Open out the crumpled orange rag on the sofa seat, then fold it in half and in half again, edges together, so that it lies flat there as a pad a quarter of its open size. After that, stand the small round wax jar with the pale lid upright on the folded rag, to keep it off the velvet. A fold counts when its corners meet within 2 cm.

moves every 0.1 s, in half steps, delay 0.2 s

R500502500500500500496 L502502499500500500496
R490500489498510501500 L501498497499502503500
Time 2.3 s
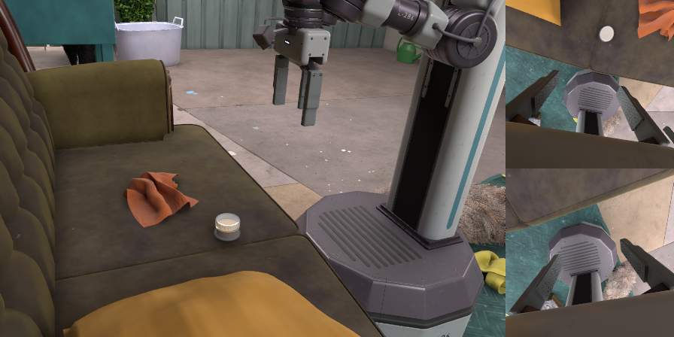C527 R529580506500600500462500593104e576527563 L521563430500600500462500593104e592528443

R470496472496528502491 L500490491498504505491
R450490453493548504500 L499484485496506509500
R434488439491564504492 L498480479495508512493
R424486428488572504500 L497476477493510513500
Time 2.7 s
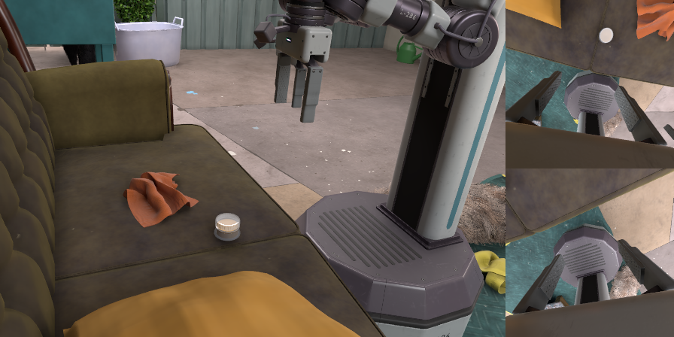C527 R525579502499600498474501596094e574528561 L521562429498600499464500593094e592528443

R419484424486578503491 L497472477493512513492
R417482423485580501500 L497472477493512513500
R417484423484578499491 L497474477493510513491
R416484421483578497500 L497474477493510513500
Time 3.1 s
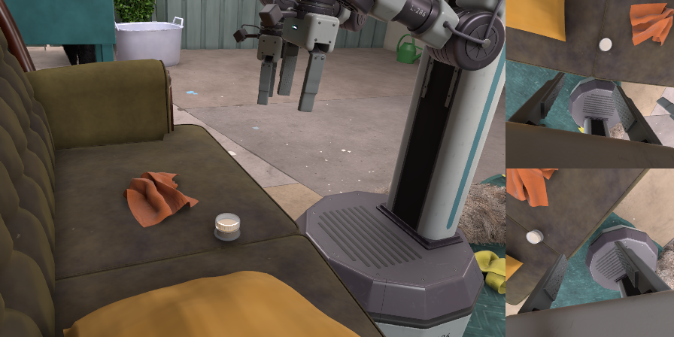C527 R510576488495600492524509597081e564530548 L520556424489599495471501596081e594528441

R417484423483578497500 L496472475491510513500
R438486444486558498500 L497478481494508510500
R469492473491530500500e489492470
Re507500496
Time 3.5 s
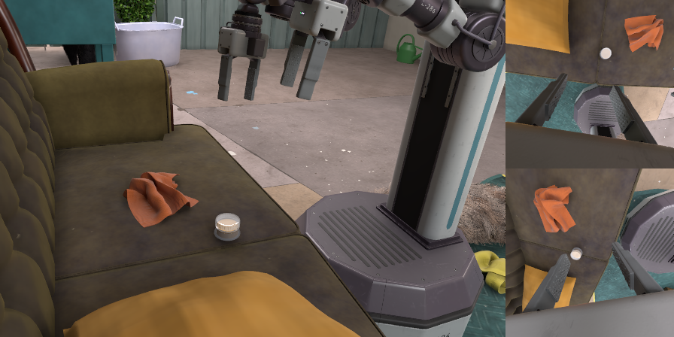C527 R492573472491598484573518566074e552526528 L519550419479597491478504597075e597529441

R501502502
Re510502502
R496502496500504500493 L501500497499502503494
R468496471494530496500 L499490489496504506500
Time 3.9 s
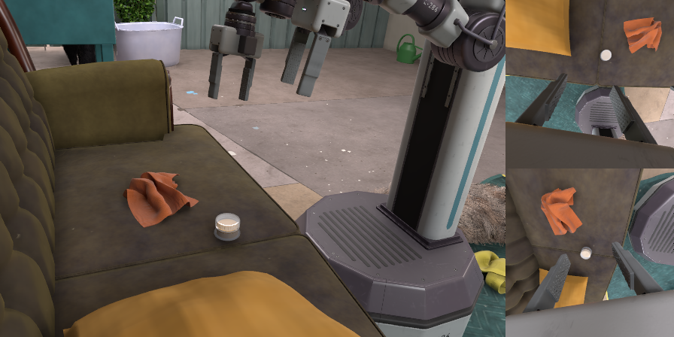C527 R491572471490598483575519563074e553527527 L519550419479597491478504597075e596529441

R443488448487552496500 L496482484494508510500
R453490454487544497500e476484456 L497486486
R479496481495520498500e493496490
hold
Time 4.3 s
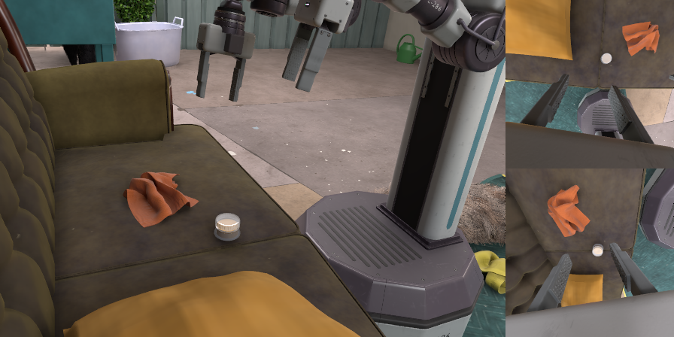C527 R483571464488597480588520544067e551525521 L519547416474596489481506598069e597529441

hold
hold
hold
hold
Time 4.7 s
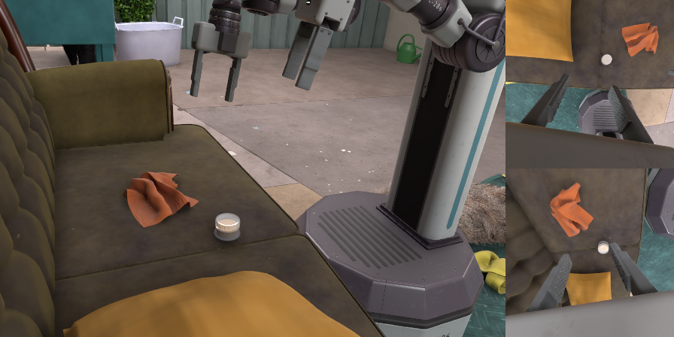C527 R482571463487597480590520539067e550524520 L519547416474596489482506598069e597529441

Re490496498 L501500502
R499500498498502501493e485492496 L501498502498500501494
R473496473492526497500e460484482 L499490494496504504500
R442488442483554493488 L497482481494508510487
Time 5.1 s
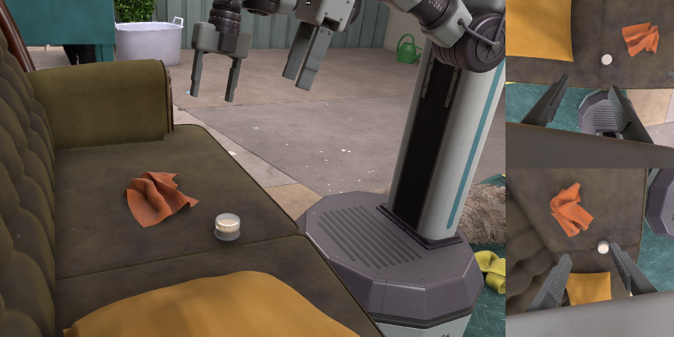C527 R482571463487597480590520540067e550524520 L519547416474596489482506598069e597529441

R416484421476580487500 L496474475493510513500
R406480406469592482493 L495472476490510512494
R411480411471584483500 L495472476488510513500
R422482425475572486494 L497474477490510512495
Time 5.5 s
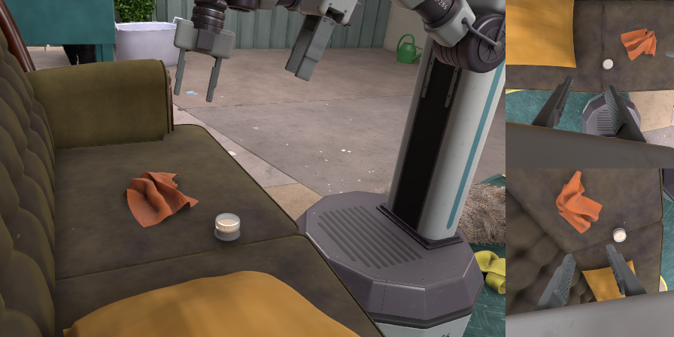C527 R470568453484596475598517504053e542520516 L518543413467593487486509599054e598529441

R433482437479562488500e447442448 L499476480492508511500
R445486449481550489500e454446458 L497482486493506508500
R466492472488530495500 L496490493
hold
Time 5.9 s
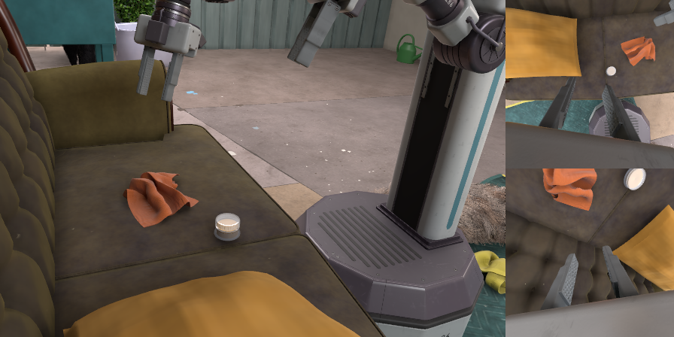C527 R456565438481593469590504457044e529509503 L517538408459590483492515599046e598529442

L501500502498500501500
R501500502
hold
hold
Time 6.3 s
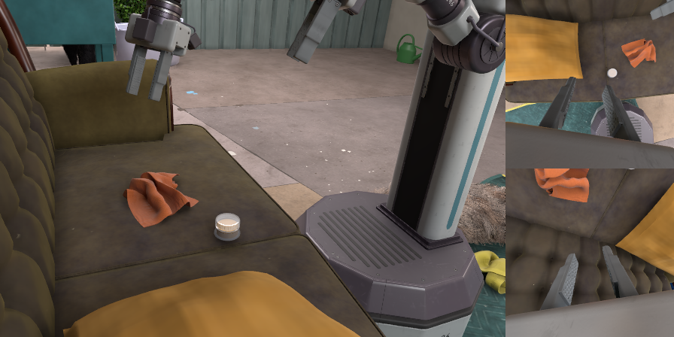C527 R453564436479592467586501449044e526505500 L517537407458589482492516598046e598529441

hold
R499502503 L501502502
hold
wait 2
R501502502 L501504502
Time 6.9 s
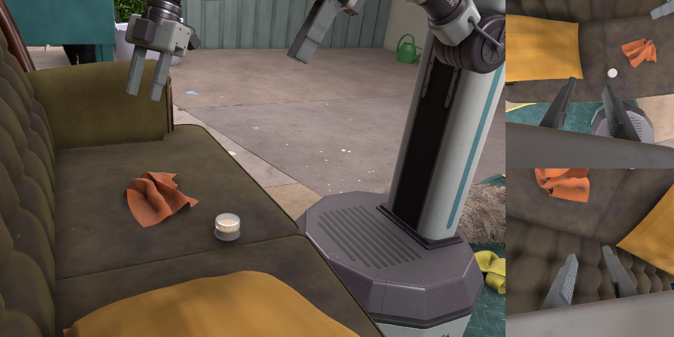C527 R452565436479592467586501449044e526505500 L517537407458589482492517598046e599529441

R501510502e496502497 L501510502e492506502
R501520502e496514497 L501520502e491518500
R501532502e496528497 L501532502e490532498
R500542500e495538498 L501542502e494540496
R500552500e495540498 L501552502e497544499
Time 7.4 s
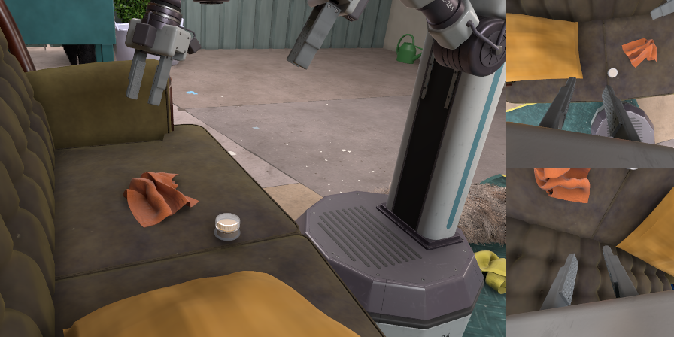C527 R452567436479592467586501449044e526506500 L517540407458589482492517598046e599531442

R501558502e495540498 L501558502e500546500
R501552502e496542497 L501554502e497544499
R501546502e497542499 L501546502e495544498
R501542502e497540499 L501544502e492542497
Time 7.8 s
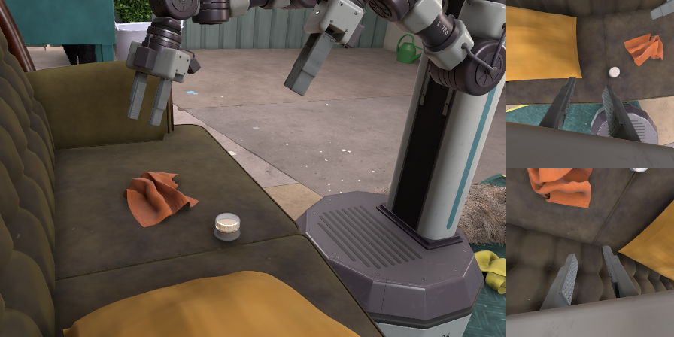C527 R452578436479592467586501449044e525514500 L517550407458589482492517598046e599539442

R501542502e497540499 L501542502e492542497
R501544502e496540497 L501546502e494544496
R503544501e496540497 L501542502e492544497
R503546501e496540497 L503546501e495544498
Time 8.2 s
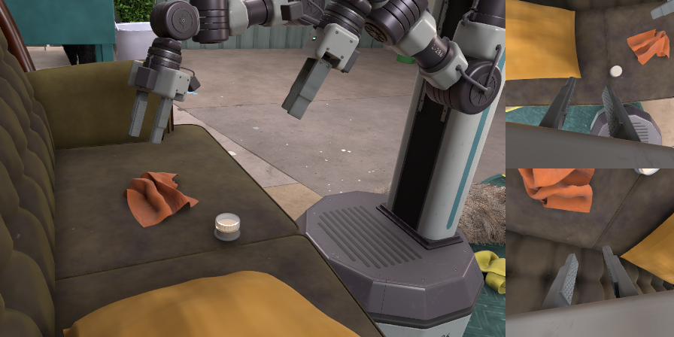C527 R452586436479592467586501449044e525523500 L517559407458589482492517598046e600548442

R500542500e496540497 L501542502e492542497
R500544500e496540497 L501546502e494544496
R501546502e496542497 L501546502e494544496
R501544502e497542499 L501544502e492544497
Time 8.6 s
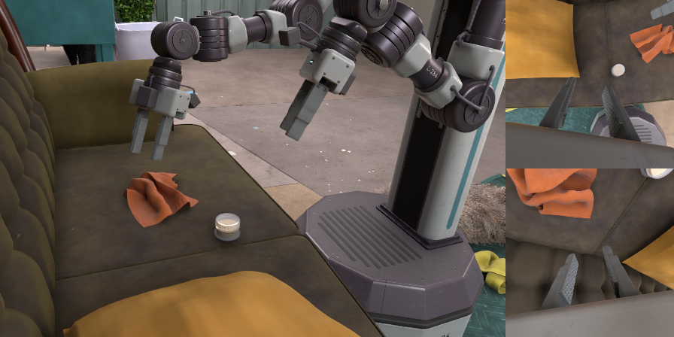C527 R452595436479592467586501449044e525532500 L517567407458589482492516598046e600557442

R501542502e497542499 L501542502e492544497
R501542502e497540499 L501544502e492542497
R501546502e497540499 L501546502e495544498
R501544502e496540497 L500544500e492542497
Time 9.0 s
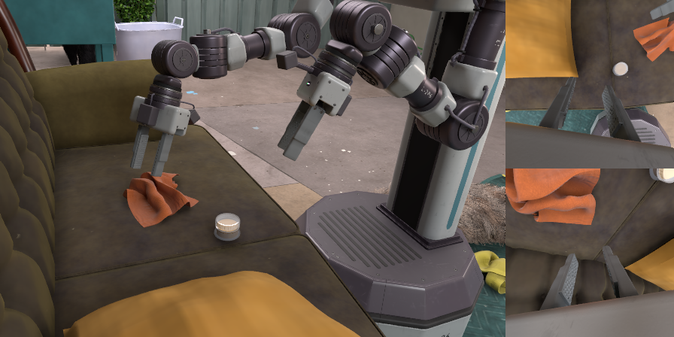C527 R452605436479592467586501449044e525543500 L517577407458589482492517598046e600568442

R500542500e496540497 L500542500e491542496
R500542500e497540499 L501542502e491542496
R500538500e497542499 L501538502e491542496
R501528502e499538498 L501528502e486538494
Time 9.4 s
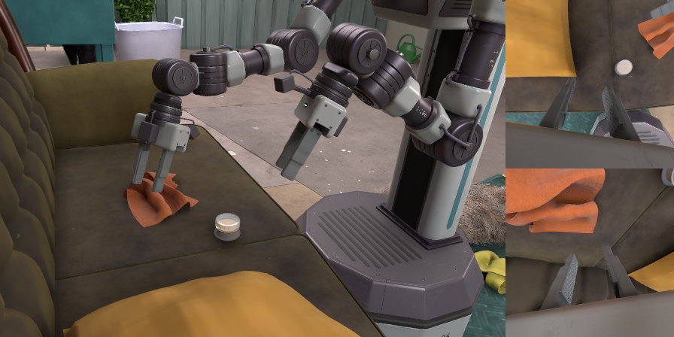C527 R452614436479592467586501449044e525552500 L517586407458589482492516598046e599576442

R501516502e499524498 L503518501e488524495
Le491508496
L500502500
hold
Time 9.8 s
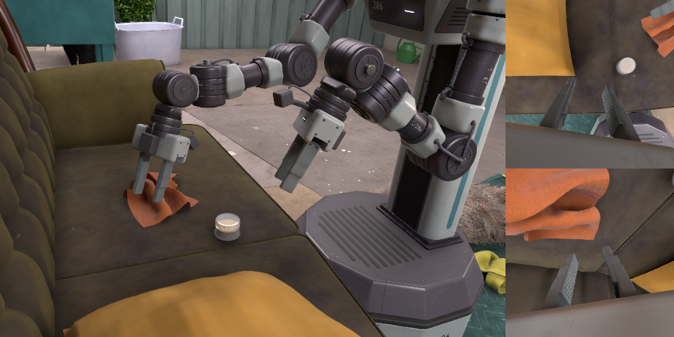C527 R452617436479592467586501449044e526557500 L517590407458589482492517598046e598582442

hold
hold
R501516502499502498500
R501532502
R500544500
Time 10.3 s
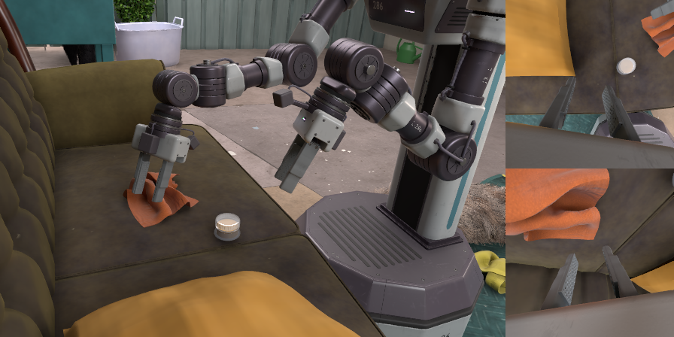C527 R452617436479592467586501449044e526557500 L517590407458589482492517598046e598582442

R500548500
R501546502
R501542502
R500530500
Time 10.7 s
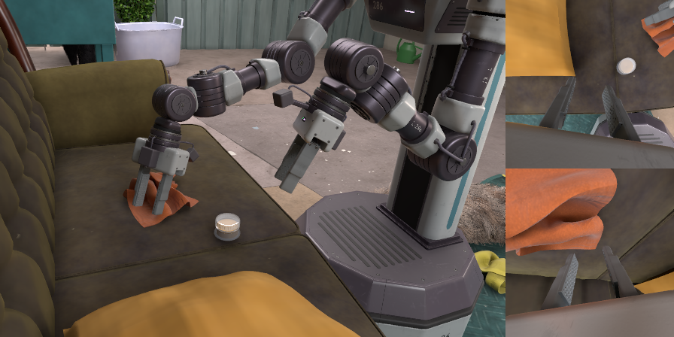C527 R452626436480592467586500448044e524556500 L517590407458589482492517598046e598582442

R501522502
R501514502
hold
hold
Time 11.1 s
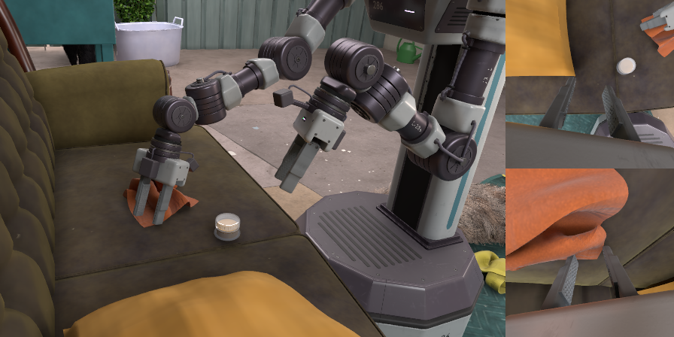C527 R452631436479592467586500448044e522554499 L517590407458589482492517598046e598582442

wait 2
R501512502500500500492
R501514502500500500490
R500514500500500500490
R501516502500500500490
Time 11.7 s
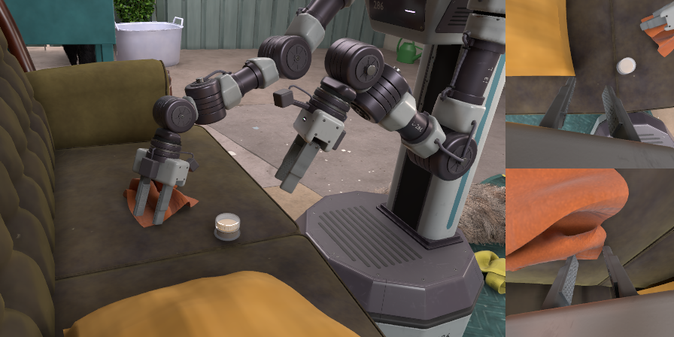C527 R452631436480592467586500448043e521553499 L517590407458589482492517598046e598582442

R503516501502500499490
R504516503502500499490
R502516504502502499490
R502516504500502500490
